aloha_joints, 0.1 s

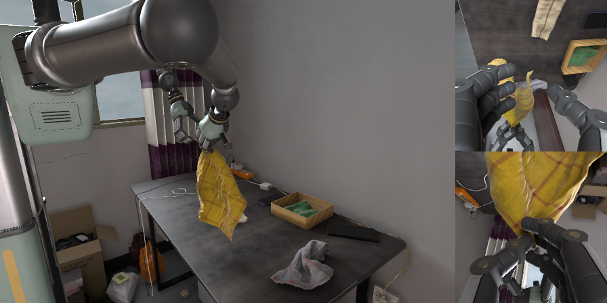R joints 95 64 -101 124 -41 18 -35, 456 -97 1080, 4 72 -69, -98 -11 -17, 0, tips 0 -6 146, 23 -2 145, 0 10 150, -23 -2 145. L joints 120 36 -116 132 -50 -3 12, 457 51 1089, 26 -33 -91, 96 17 21, 35, tips 0 27 145, 23 -26 146, 0 -26 146, -23 -25 147. Torso joints 811. Base. Camera 147 -872 1255, 43 87 -23, 89 -45 -4
[2.098, 0.635, -2.019, 2.297, -0.877, -0.055, 0.202, 0.28, 0.000, 0.027, 0.145, 0.023, -0.026, 0.146, 0.000, -0.026, 0.146, -0.023, -0.025, 0.147, 1.660, 1.118, -1.770, 2.160, -0.712, 0.310, -0.614, 0.00, 0.000, -0.006, 0.146, 0.023, -0.002, 0.145, 0.000, 0.010, 0.150, -0.023, -0.002, 0.145, 0.811, 0.000, 0.000, 0.000]

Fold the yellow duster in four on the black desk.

[2.103, 0.639, -2.016, 2.299, -0.880, -0.049, 0.203, 0.28, 0.000, 0.027, 0.145, 0.023, -0.026, 0.146, 0.000, -0.026, 0.146, -0.023, -0.025, 0.147, 1.661, 1.118, -1.770, 2.160, -0.712, 0.310, -0.614, 0.00, 0.000, 0.003, 0.142, 0.023, -0.001, 0.145, 0.000, -0.003, 0.145, -0.023, -0.002, 0.145, 0.811, 0.000, 0.000, 0.000]
